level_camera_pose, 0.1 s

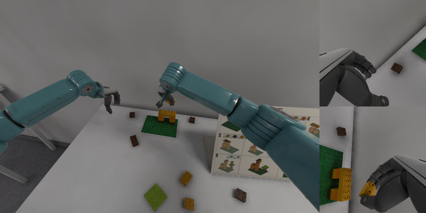R 46 385 469, 38 91 19, -56 6 83, 25, tips 15 26 124, 21 66 125, 4 66 125. L -229 424 473, -1 100 0, -20 0 -98, 56, tips 15 -11 124, 21 -82 126, 4 -82 126. Base. Head 2 42. Camera 574, 0 67 74, 100 0 0
R511596367538591519444506583025t500500500i500500500m500500500 L443606368499600500480500402056t500500500i500500500m500500500 B500500500 E500500

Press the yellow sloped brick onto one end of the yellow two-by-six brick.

R512597368535592515452503588010t503531488i499478492m500488496 L443606368499600500480500402057t500501500
